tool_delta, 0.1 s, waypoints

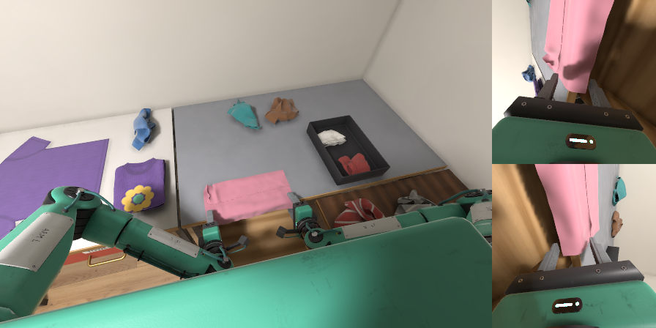R 165 714 338, -19 49 85, -11 -87 48, 62. L -119 714 270, -20 50 84, 13 87 -48, 62. Base. Head -12 54. Camera 1508, 0 81 59, 100 0 0

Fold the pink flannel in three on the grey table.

R499504499502500500495 L501497503500500500495 B500500500 E499500
